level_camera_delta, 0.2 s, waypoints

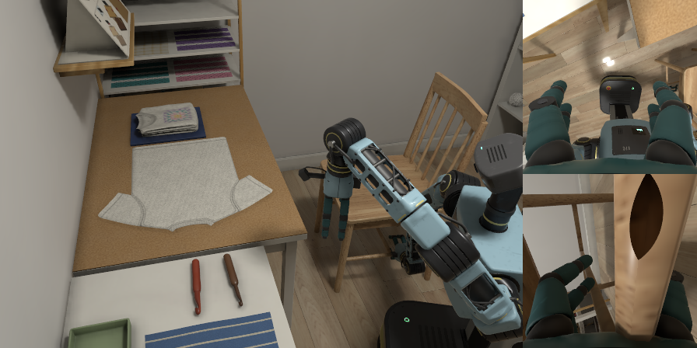R 607 1458 1402, -8 37 93, 3 93 -37, 46, tips 19 -31 131, 19 31 131, -19 31 131, -19 -31 131. L 175 712 781, 0 100 0, 17 0 99, 112, tips 19 66 131, 19 -66 131, -19 -66 131, -19 66 131. Base. Camera 1640, 0 60 80, 100 0 0

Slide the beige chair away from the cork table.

R499499510499502500500t500501500i500500500m500500501r500500500 L500500500 B502492500
